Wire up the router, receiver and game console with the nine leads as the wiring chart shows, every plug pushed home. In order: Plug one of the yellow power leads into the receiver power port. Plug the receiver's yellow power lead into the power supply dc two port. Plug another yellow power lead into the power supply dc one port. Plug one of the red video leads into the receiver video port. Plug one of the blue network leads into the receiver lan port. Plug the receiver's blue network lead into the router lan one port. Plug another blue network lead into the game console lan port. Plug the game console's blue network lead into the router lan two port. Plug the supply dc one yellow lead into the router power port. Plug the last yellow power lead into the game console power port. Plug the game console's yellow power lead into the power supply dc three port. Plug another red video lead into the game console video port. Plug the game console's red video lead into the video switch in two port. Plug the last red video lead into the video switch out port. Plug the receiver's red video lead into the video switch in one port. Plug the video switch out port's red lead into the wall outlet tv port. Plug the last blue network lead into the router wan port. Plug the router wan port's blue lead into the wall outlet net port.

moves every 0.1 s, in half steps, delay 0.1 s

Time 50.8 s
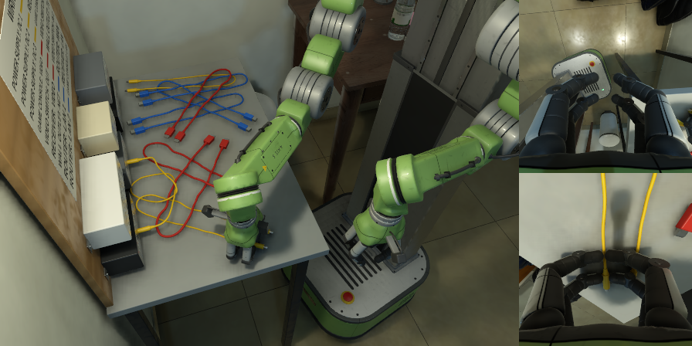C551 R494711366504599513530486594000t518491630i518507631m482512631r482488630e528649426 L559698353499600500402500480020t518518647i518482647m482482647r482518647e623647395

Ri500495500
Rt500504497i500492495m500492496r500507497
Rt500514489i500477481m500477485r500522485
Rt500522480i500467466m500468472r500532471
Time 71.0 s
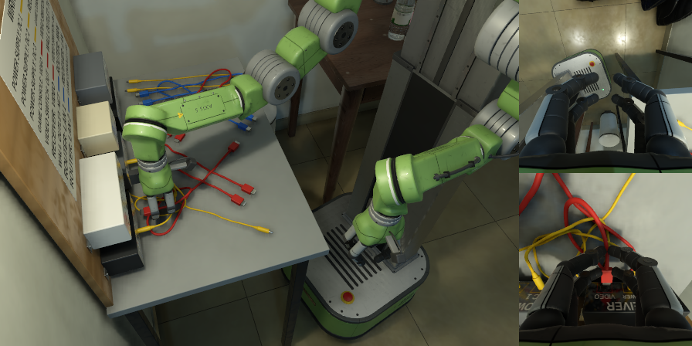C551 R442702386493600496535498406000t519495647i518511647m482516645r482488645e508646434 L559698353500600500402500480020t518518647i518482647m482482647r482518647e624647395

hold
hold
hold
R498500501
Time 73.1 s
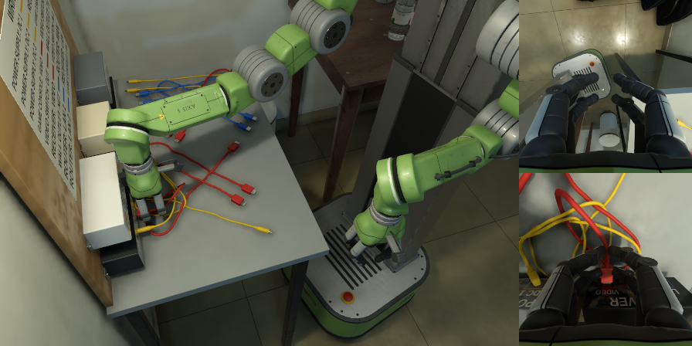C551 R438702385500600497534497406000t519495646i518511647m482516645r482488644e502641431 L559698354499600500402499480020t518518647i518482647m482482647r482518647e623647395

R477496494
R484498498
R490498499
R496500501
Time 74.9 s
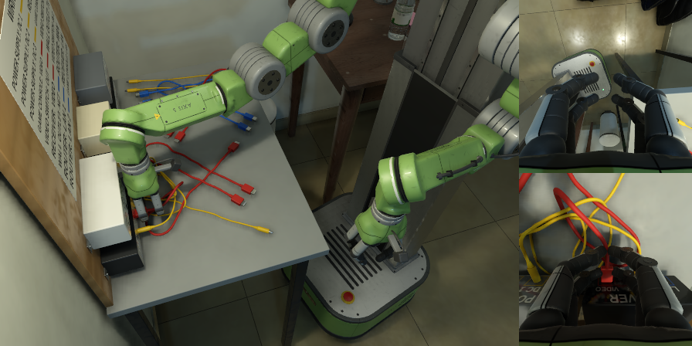C551 R437702385500600498534498406000t519495646i518511647m482516645r482488644e500640430 L559698354499600500402499480020t518518647i518482647m482482647r482518647e623647395

R496500501
hold
hold
R490500499
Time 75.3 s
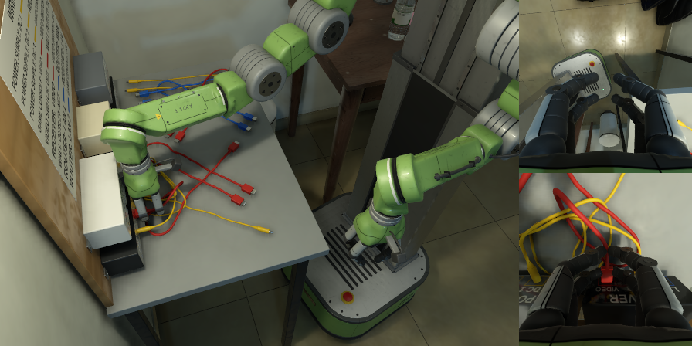C551 R437702385500600498534498406000t519495646i518511647m482516645r482488644e500640430 L559698353499600500402499480020t518518647i518482647m482482647r482518647e623647395

R487500499
R481500496
R474500493
R470500494
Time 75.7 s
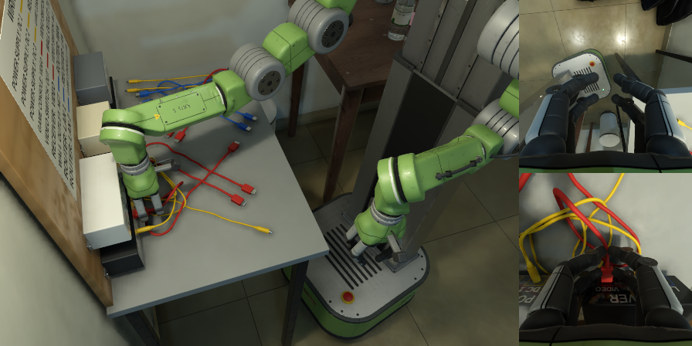C551 R437702385501600498534498406000t519495646i518511647m482516645r482488644e499639430 L560698354499600500402499480020t518518647i518482647m482482647r482518647e623647395

R467500493
R467498493
hold
R467500493
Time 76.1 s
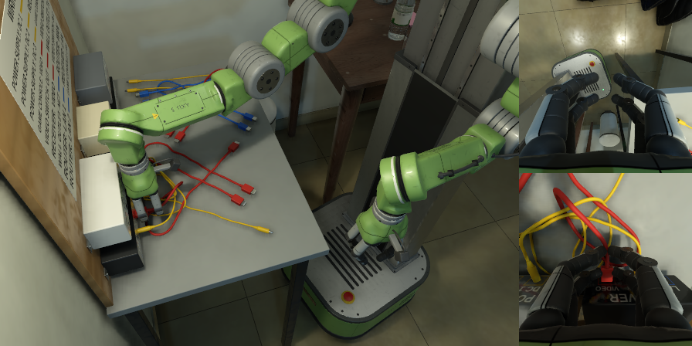C551 R437702385502600498534498406000t519495646i518511647m482516645r482488644e498638429 L560698354499600500402499480020t518518647i518482647m482482647r482518647e623647394

R468502492
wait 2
R470500494
R472500494
R479500497
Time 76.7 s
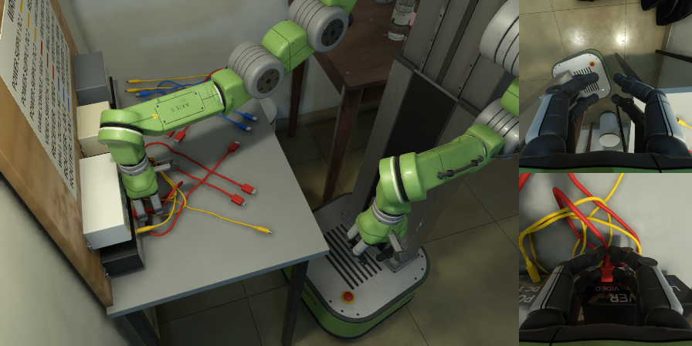C551 R437702385501600498534498406000t519495646i518511647m482516645r482488644e498638429 L560698354499600500402499480020t518518647i518482647m482482647r482518647e623647394

R487500499
R493500500
R496500501
hold
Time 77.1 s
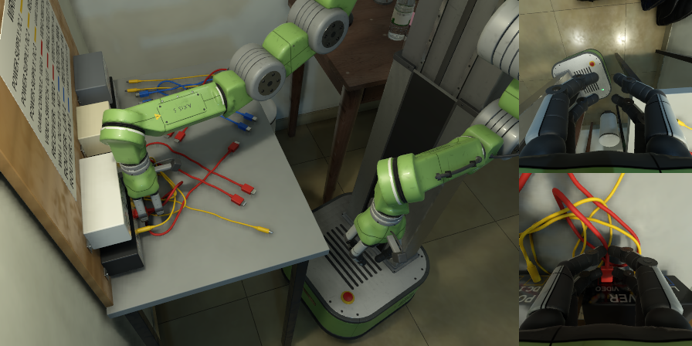C551 R437702385500600498534498406000t519495646i518511647m482516645r482488644e500640430 L559698353499600500402499480020t518518647i518482647m482482647r482518647e623647394

hold
hold
Rt500538470i500447452m500449460r500547462
Rt500519486i500466477m500466481r500530483
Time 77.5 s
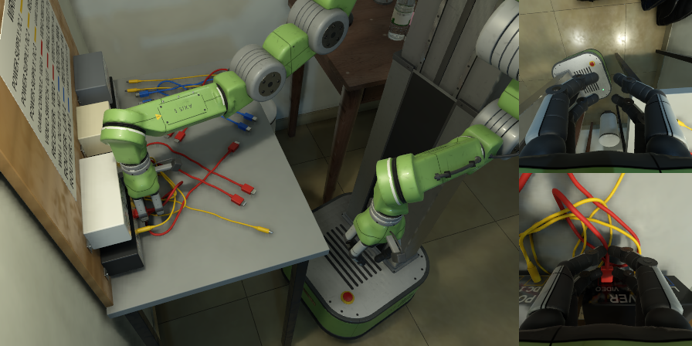C551 R437702385500600498534498406000t519495646i518511647m482516645r482488644e500640430 L559698353499600500402499480020t518518647i518482647m482482647r482518647e623647395

Rt500494498i500497496m500493498r500502499
Rt500485500i500511499m500505501r500491502
Rt500485501i500514500m500505501r500490502
Ri500515502m500505501r500491502
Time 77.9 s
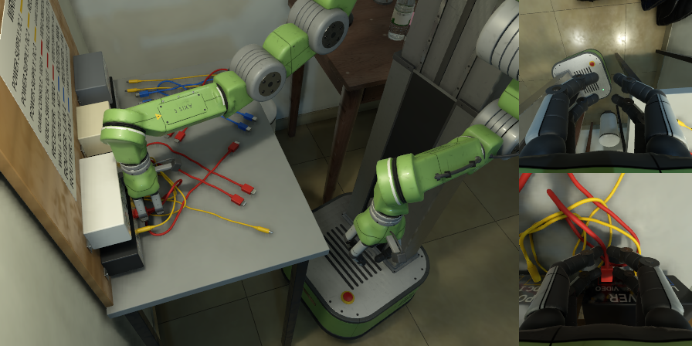C551 R437701385500600498534498406007t519488645i518511645m482518646r482485645e500640430 L559698353499600500402499480020t518518647i518482647m482482647r482518647e623647395

Rt500497501i500505501r500497501
Rt500501500m500501500
R504494502i500498500m500499500
R507488503r500501500
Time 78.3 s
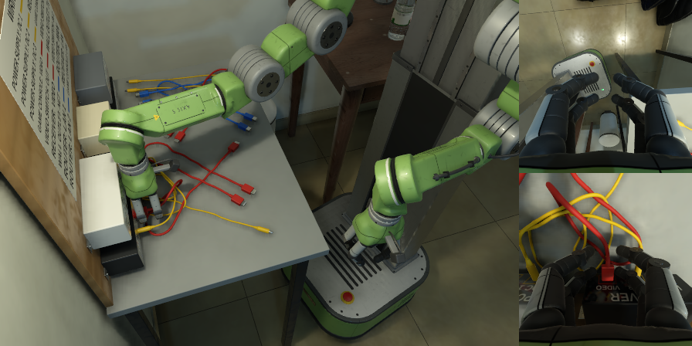C551 R436702385500600498534498406029t518478647i518523647m482522647r482478647e500640430 L559698353500600500402500480020t518518647i518482647m482482647r482518647e623647395

R512478504
R524470508
R538462513
R553462518502500499500
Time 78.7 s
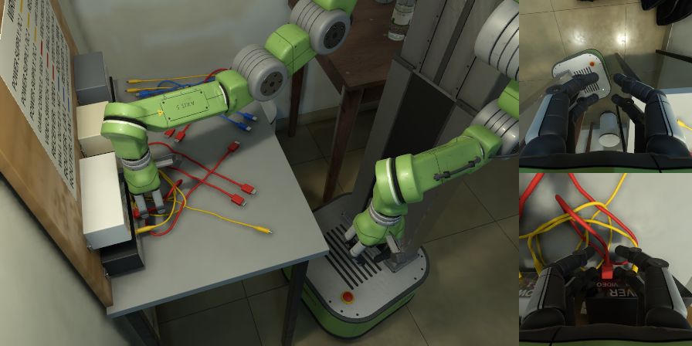C551 R440697386499600498534498406027t518479647i518522647m482521647r482479647e504641433 L559698353500600500402500480020t518518647i518482647m482482647r482518647e623647395

R552466516503500498500
R538474511504500499500
R523484506
hold
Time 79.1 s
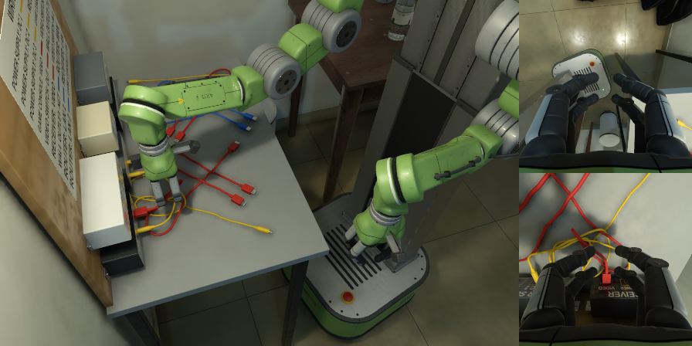C551 R449690389499600499534500406027t518479647i518522647m482521647r482479647e510642435 L559698354499600500402500480020t518518647i518482647m482482647r482518647e623647395

R503498501501500497500
hold
hold
B500504500
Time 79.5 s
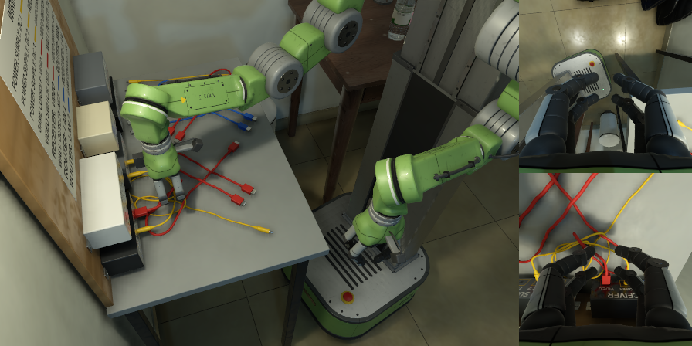C551 R450690389500600500534500406027t518479647i518522647m482521647r482479647e510642435 L559698353500600500402500480020t518518647i518482647m482482647r482518647e623647395

B498516500
B497529500
B496537500
B497534500
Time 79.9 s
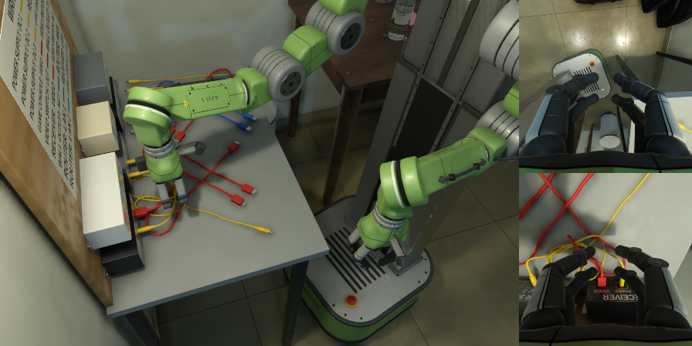C551 R454690384501600499534499406027t518479647i518522647m482521647r482479647e517642427 L563698348500600500402500480020t518518647i518482647m482482647r482518647e630647387

B498521500
R496502508500500500500
R489504517
hold
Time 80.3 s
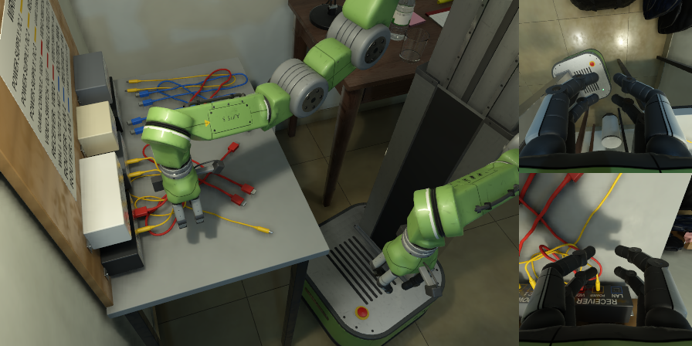C551 R461689374499600501534501406027t518479647i518522647m482521647r482479647e520642422 L570699339499600501402499480020t518518647i518482647m482482647r482518647e634647381

hold
hold
hold
hold
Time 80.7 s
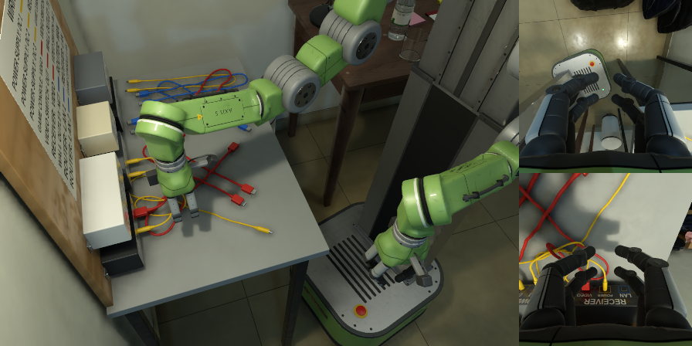C551 R459690377500600500534500406027t518479647i518522647m482521647r482479647e520642423 L568698342500600500402500480020t518518647i518482647m482482647r482518647e633647382

hold
hold
hold
R497500521500494500500
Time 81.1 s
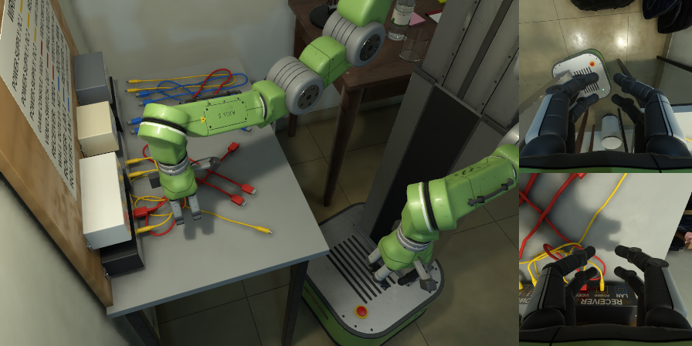C551 R460690376500600500534500406027t518479647i518522647m482521647r482479647e520642422 L569698341499600500402500480020t518518647i518482647m482482647r482518647e633647382

R495502544500486500500
R493506579500478500500
R488508609500468500500
R483510626500462500500
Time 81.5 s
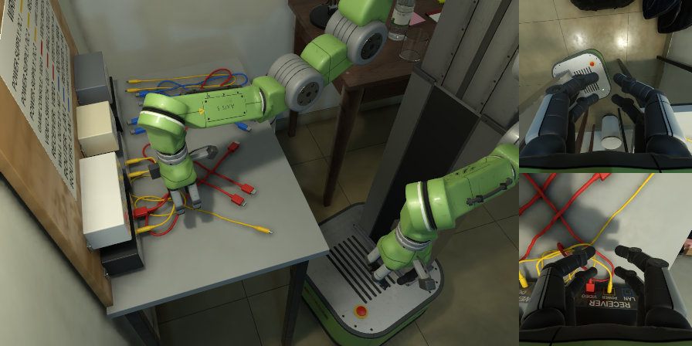C551 R458691386500600500543500410027t518479647i518522647m482521647r482479647e521643428 L569698341499600500402500480020t518518647i518482647m482482647r482518647e633647382

R480510633500460500500
R481508635500460500500
R481504635503460501500
R481502635503460501500
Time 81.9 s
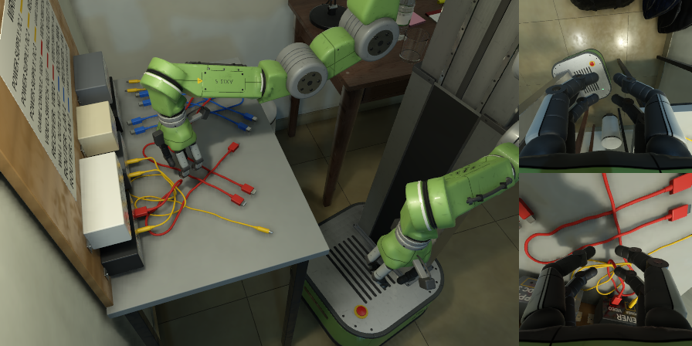C551 R454693414500600499568499426027t518479647i518522647m482521647r482479647e525645440 L569698341500600500402500480020t518518647i518482647m482482647r482518647e633647382

R483504634503462501500
R483512626501466502500
R484518614501472502500
R489520584503484501500
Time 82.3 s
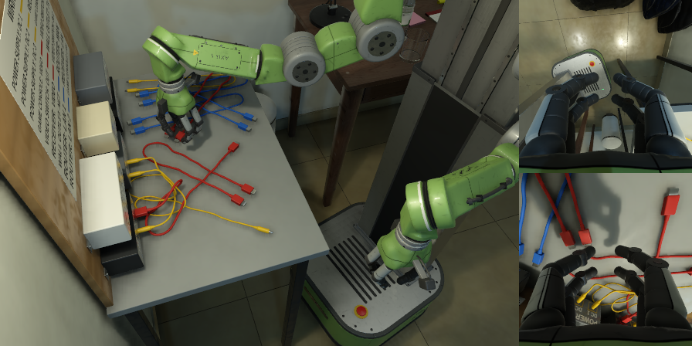C551 R449695446500600499587499450027t518479647i518522647m482521647r482479647e525644451 L569698341499600500402500480020t518518647i518482647m482482647r482518647e633647382

R494518552503492501500
R498510523
hold
R502498499
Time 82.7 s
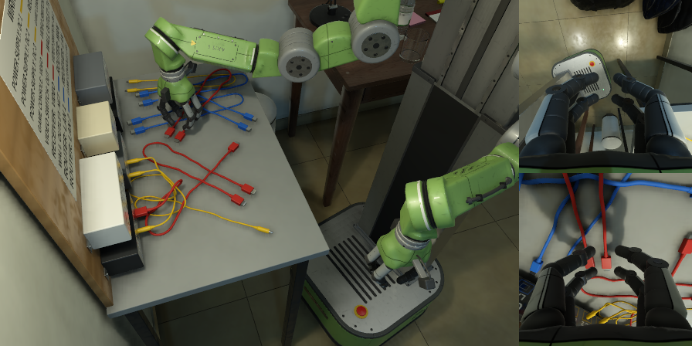C551 R448698456500600499590500455027t518479647i518522647m482521647r482479647e525644453 L568698341500600500402500480020t518518647i518482647m482482647r482518647e633647382

hold
hold
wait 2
R503498498
hold
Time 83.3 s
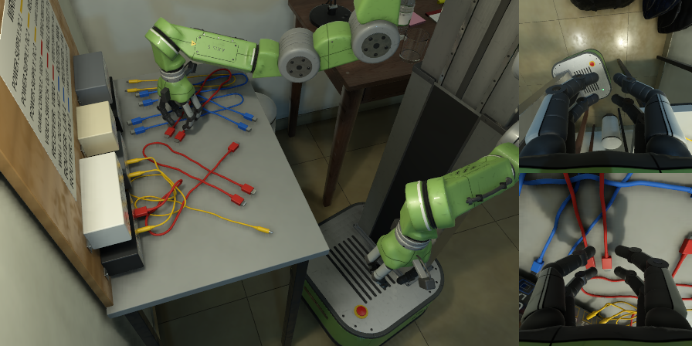C551 R448698456500600500589500455027t518479647i518522647m482521647r482479647e525644452 L568698341500600500402500480020t518518647i518482647m482482647r482518647e633647382

hold
R502498499
hold
R503502498503506498500t500498500i500502500m500502500r500498500
R504506495510516493500
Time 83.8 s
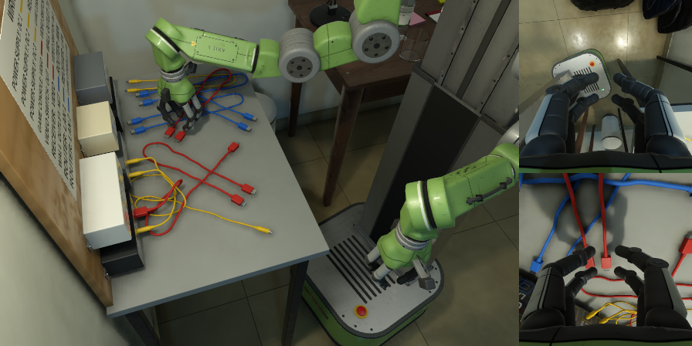C551 R448698455500600500589500455027t518479647i518522647m482521647r482479647e525644452 L569698341500600500402500480020t518518647i518482647m482482647r482518647e633647382

R506514491517524489500
R507524488523532485500
R505528489522528486500
R503528493512516492500
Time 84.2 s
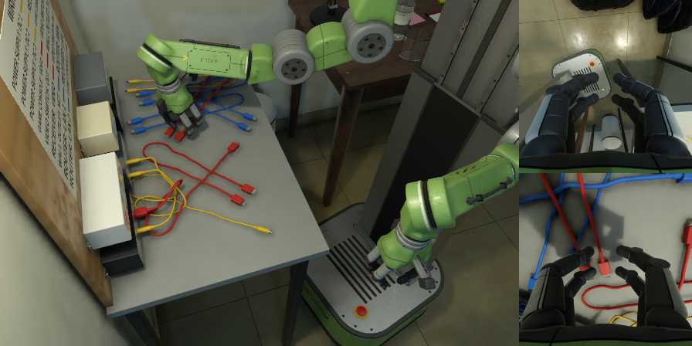C551 R449703453512598514577500437031t518477647i518523647m482523647r482477647e519643449 L569698341500600500402500480020t518518647i518482647m482482647r482518647e633647382

R503522498503508498500
R504514499
R503508501500500500500
hold
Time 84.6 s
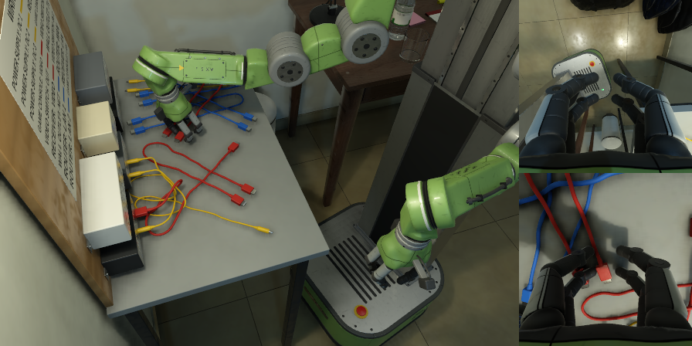C551 R450706453513598515575500434031t518477647i518523647m482523647r482477646e518644449 L569698341499600500402500480020t518518647i518482647m482482647r482518647e633647382

Rm500501500r500498500
hold
hold
R503506501t500501500r500498501
Rt500505500i500495500m500497501r500503501
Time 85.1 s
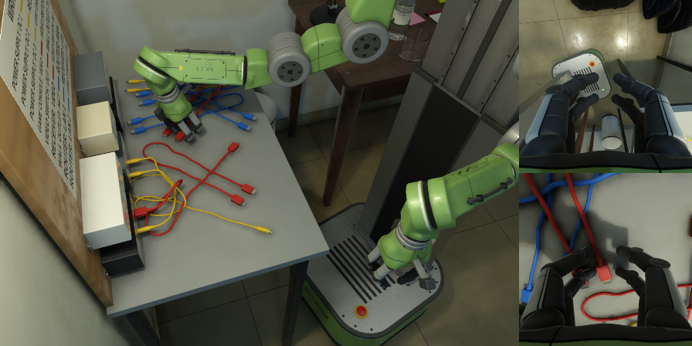C551 R450706453513598515575500434031t518477647i518523647m482523646r482477646e518644449 L569698341499600500402500480020t518518647i518482647m482482647r482518647e633647382

hold
Rt500505500i500495500m500496501r500504501
Rt500505500i500495500m500495500r500505500
Rt500505500i500495500m500494500r500506500
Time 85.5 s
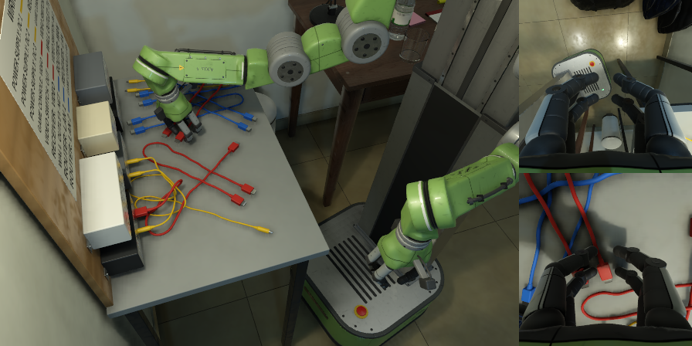C551 R450706453513598515575500434019t518483647i518518647m482522647r482479647e518644449 L569698341499600500402499480020t518518647i518482647m482482647r482518647e633647382

Rt500505500i500495500m500494500r500506500
Rt500505500i500495500m500494500r500505500
Rt500505500i500495500m500494500r500506500
Rt500505500i500495500m500497500r500506500
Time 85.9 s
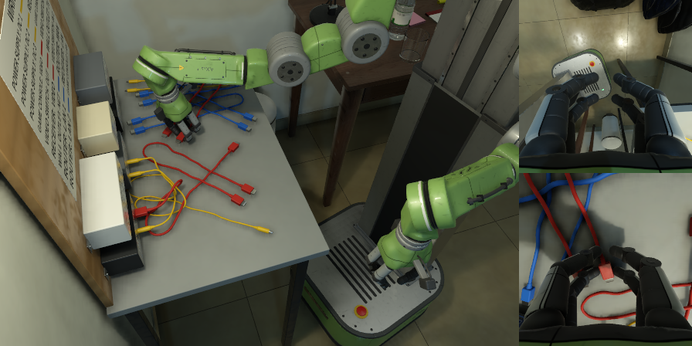C551 R450706453513598515575500434006t518490647i518512647m482519647r482483647e518644449 L569698341499600500402499480020t518518647i518482647m482482647r482518647e633647382

Rt500505500i500495500m500499500r500501500
Rt500505500i500495500m500499499r500500499
Rt500505500i500495500
Rt500506500i500494500
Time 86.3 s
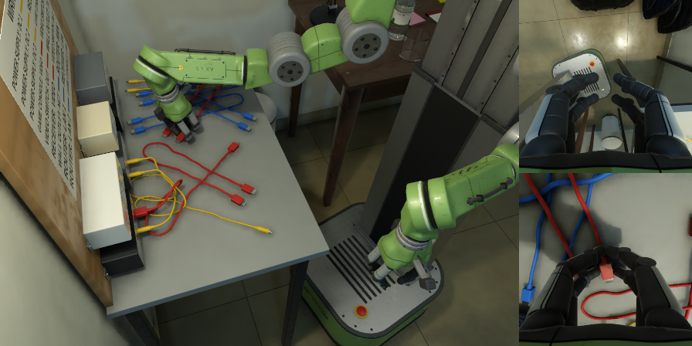C551 R449706453513598515575500434000t518494647i518508647m482519647r482484646e518644449 L569698341499600500402500480020t518518647i518482647m482482647r482518647e633647382

Rt500506499i500493499m500499500
R504502502t500508496i500489495m500492498r500507498
R506496501502498499500t500523486i500468480m500471486r500529486
R516490502502492499500t500536473i500452459m500453469r500546468e514490500 Le500502500
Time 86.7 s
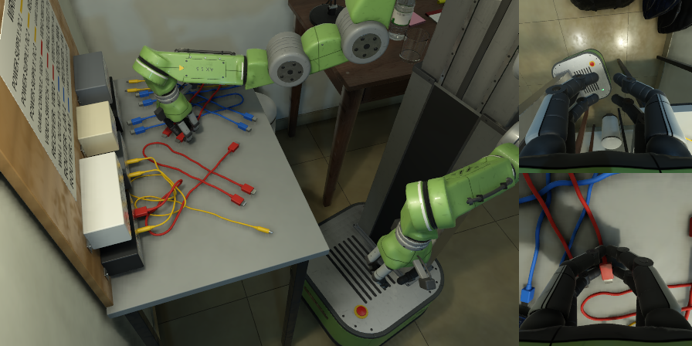C551 R450706453514598515575500434000t518496647i518506648m482517646r482486646e518644448 L568698341500600500402500480020t518518647i518482647m482482647r482518647e633647382

R529482500500486500500t500542462i500446441m500446453r500553452
R547482498500476500500
R564490498500468500500t500540464
R571496498500464500500m500447455
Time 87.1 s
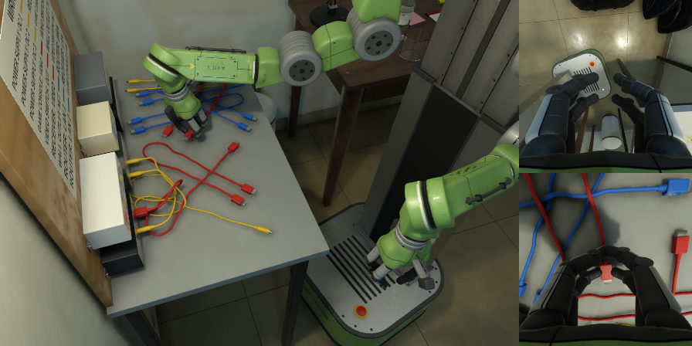C551 R459703453511598518585500448000t519499645i518507648m482515645r482487645e529644449 L569698341500600500402500480020t518518647i518482647m482482647r482518647e633647382

R571498498500462500500
R565502497500466500500
R557510498502476499500t500537468i500447447m500449459r500550457
R542512498501486497500t500532475i500452457m500454468r500545466
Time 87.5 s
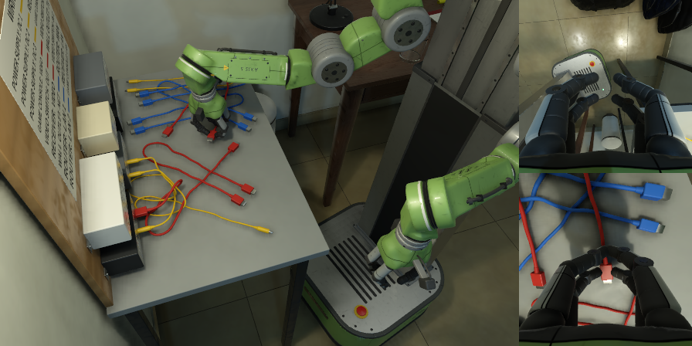C551 R471704452506598519595501469000t519499645i518507648m482515645r482487645e542645449 L569698341500600500402500480020t518518647i518482647m482482647r482518647e633647382

R526512499499494498500t500527480i500458466m500460475r500540474
R513508501t500521485i500465475m500468483r500533482
Rt500526481i500460468m500462477r500538476
Rt500538465i500448444m500448455r500552453
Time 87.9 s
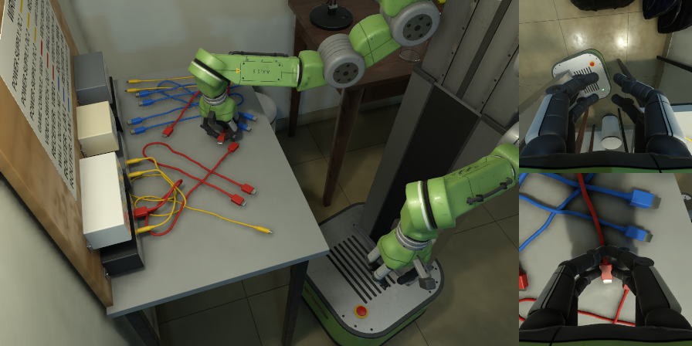C551 R476706452506598520596500473000t519497645i518506647m482516645r482486646e549646450 L569698341500600500402500480020t518518647i518482647m482482647r482518647e633647382

Rt500539465i500447443m500447454r500553452
R502500499t500539466
Rt500534472i500451453m500451462r500548460
Rt500513490i500472480m500470484r500529483
Rt500487500i500505498m500497499r500501499
Rt500478502i500517500m500506501r500492501
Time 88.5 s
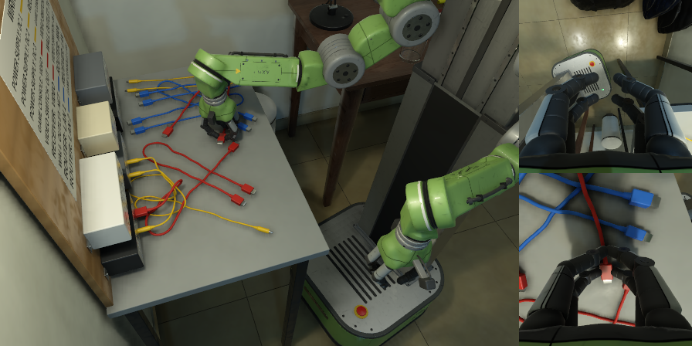C551 R476706452506598520596500473000t519494644i518506645m482516646r482485646e549646450 L569698341500600500402500480020t518518647i518482647m482482647r482518647e633647382

Ri500518502m500507501r500491501
Rm500507501
Rt500497500m500503500r500497500
Rt499500500i500501500
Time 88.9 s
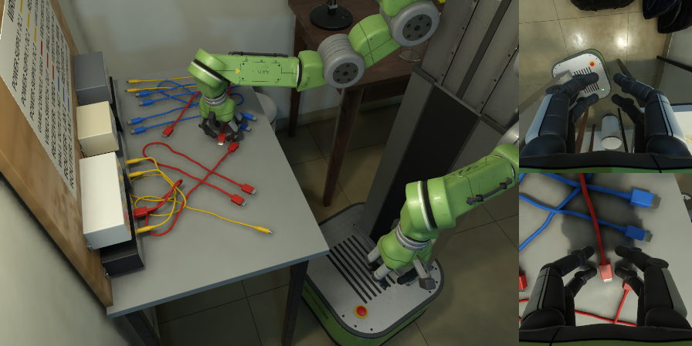C551 R476706452506598520596500473030t519476647i518522647m482523647r482477647e549646450 L569698341500600500402500480020t518518647i518482647m482482647r482518647e633647382

Rt500501500m500499500r500501500
Rt500501500
hold
Ri500499500
Rt500501500
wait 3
R501498502
hold
R500492500500498500500
R500484500498496501500
R498478504489488502500
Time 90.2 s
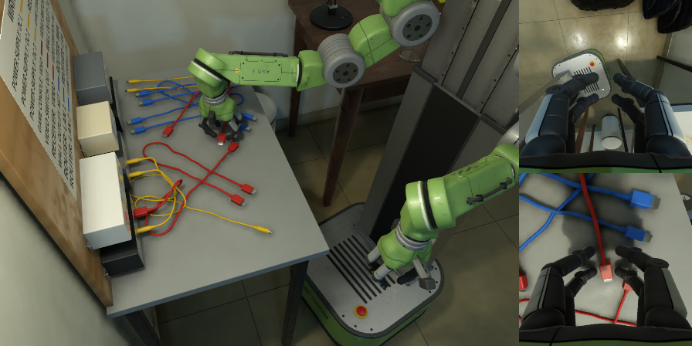C551 R476705452506598519597500474028t518478646i518522647m482522646r482478647e549646450 L569698341500600500402500480020t518518647i518482647m482482647r482518647e633647382

R495474511479474504500
R493478514474468505500
R493486512476470504500
R496494508484478501500
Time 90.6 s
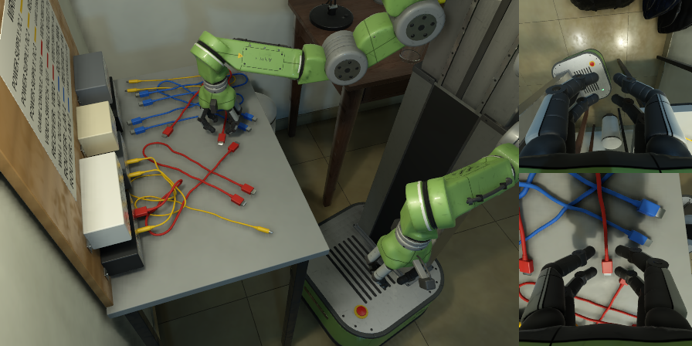C551 R475700454500600505600500492028t518478646i518522647m482522646r482478647e551644451 L569698341499600500402500480020t518518647i518482647m482482647r482518647e633647382

hold
hold
hold
R493488500500504500500
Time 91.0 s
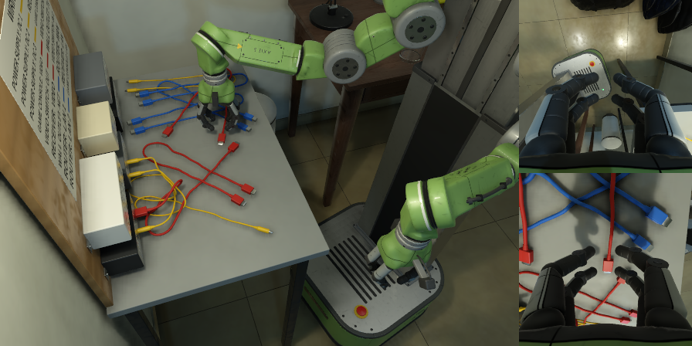C551 R474700455500600500600500499028t518478646i518522647m482522646r482478647e551644451 L569698341500600500402500480020t518518647i518482647m482482647r482518647e633647382

R481476503500508500500
R453472509500518500500
R430476513500526500500
R410484516500534500500
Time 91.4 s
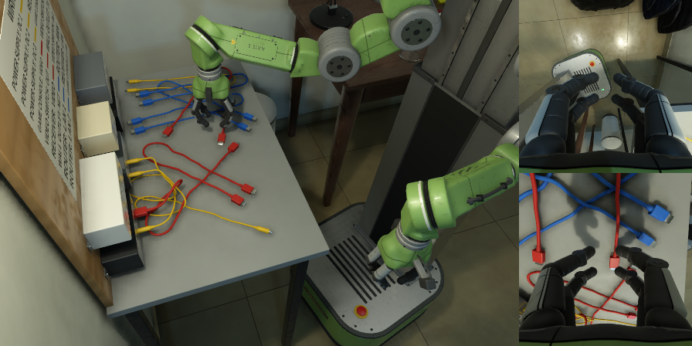C551 R467695456500600500599500489028t518478646i518522647m482522646r482478647e540642452 L569698341499600500402499480020t518518647i518482647m482482647r482518647e633647382

R398494517500538500500
R403504516501534502500
R415512516499528503500
R442516510499518503500
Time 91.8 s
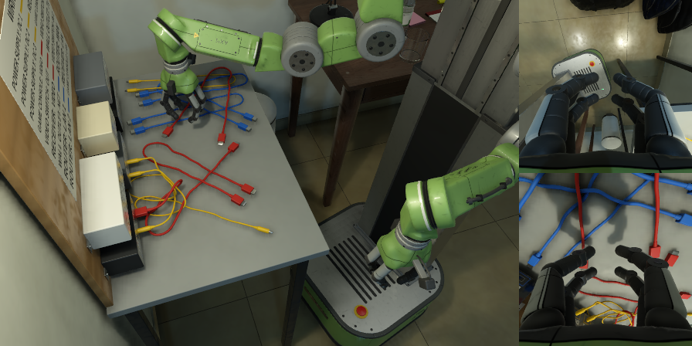C551 R446695459501600500594499465028t518478646i518522647m482522646r482478647e520640454 L568698341499600500402500480020t518518647i518482647m482482647r482518647e633647382

R467514505499510503500
R489510502
R498502501
hold
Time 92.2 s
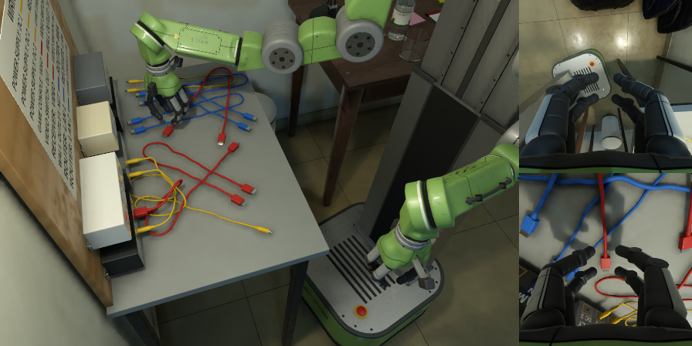C551 R439698461501600499591499458028t518478646i518522647m482522646r482478647e515640455 L568698341500600500402500480020t518518647i518482647m482482647r482518647e633647382

R502498499501500502500
hold
R502500499502500499500t500499500i500501500m500501500r500499500
R502506496509502496500
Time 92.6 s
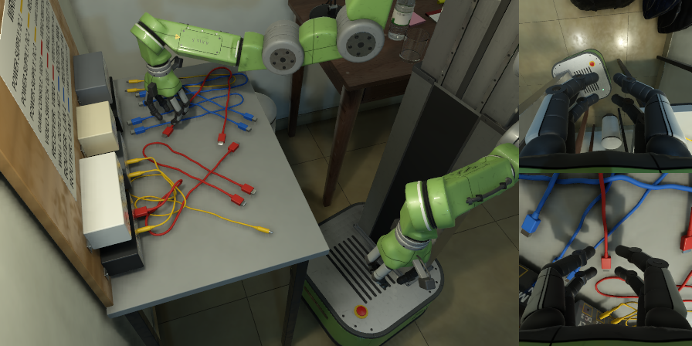C551 R439698461500600500591500458028t518478646i518522647m482522646r482478647e516640455 L568698341500600500402500480020t518518647i518482647m482482647r482518647e633647382

R502512492517504493500
R501522490522504490500
R498526489524506489500
R500528493517504493500
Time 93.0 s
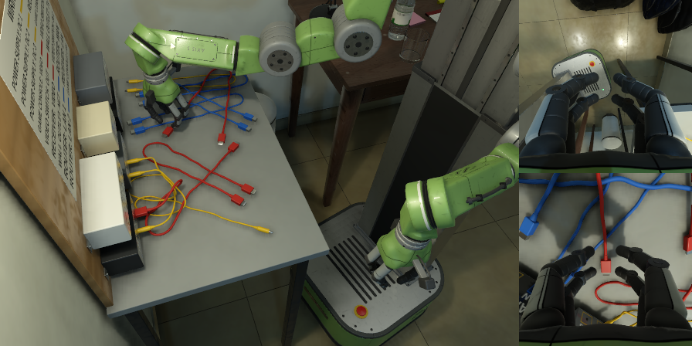C551 R439701460505599511590500456030t518477646i518523647m482523647r482477647e513640452 L569698341500600500402500480020t518518647i518482647m482482647r482518647e633647382

R501524497508502497500
R504516499
R503508501
Rr500499500
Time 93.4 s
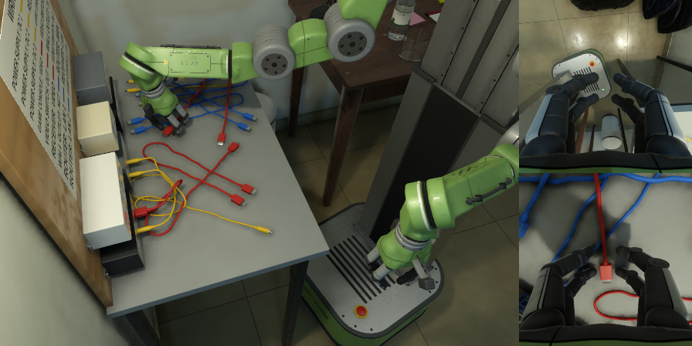C551 R439706459509598518589500454030t518477646i518523647m482523646r482477646e510640450 L569698341500600500402500480020t518518647i518482647m482482647r482518647e633647382

hold
hold
R503506501t500502500i500496499m500498500r500502500
Rt500504500i500494499m500496500r500504500
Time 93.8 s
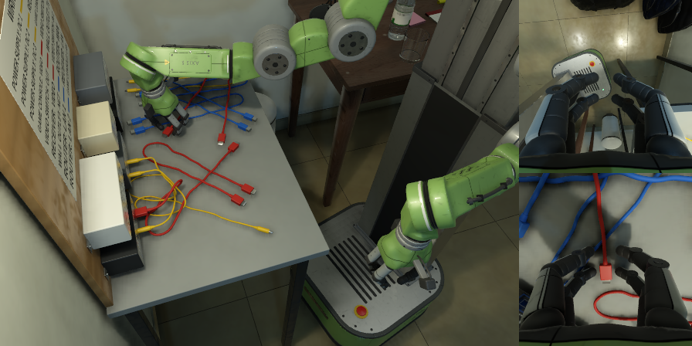C551 R439706459509598518589500454030t518477646i518523647m482523646r482477646e510640450 L569698341499600500402500480020t518518647i518482647m482482647r482518647e633647382

Rt500504501i500495500m500496501
Rt500504500i500496500
Rt500505500i500496500m500496500r500504500
Rt500506499i500495500m500495500r500504500
